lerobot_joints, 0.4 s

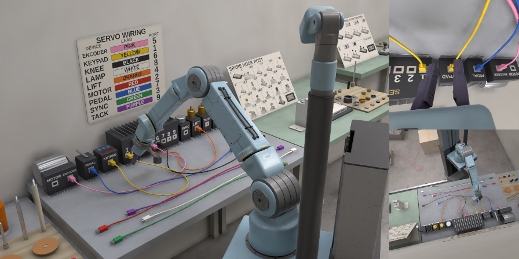R joints 32 46 14 92 -6 21 -27, 663 -232 892, 45 -3 -89, 4 100 -1, 25. Torso joints 500. Base. Camera -150 1066 1705, 36 -84 -41, -93 -38 -3
{"j1.pos": 32.4, "j2.pos": 45.6, "j3.pos": 13.6, "j4.pos": 91.8, "j5.pos": -6.1, "j6.pos": 21.2, "j7.pos": -27.3, "grip.pos": 34, "t1.pos": 500.5, "forward.pos": 0.0, "left.pos": 0.0, "turn_left.pos": 0.0}

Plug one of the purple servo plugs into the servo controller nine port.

{"j1.pos": 46.3, "j2.pos": 43.3, "j3.pos": 33.6, "j4.pos": 106.7, "j5.pos": -11.6, "j6.pos": 18.1, "j7.pos": -47.4, "grip.pos": 34, "t1.pos": 500.5, "forward.pos": 0.1, "left.pos": 0.1, "turn_left.pos": 0.0}
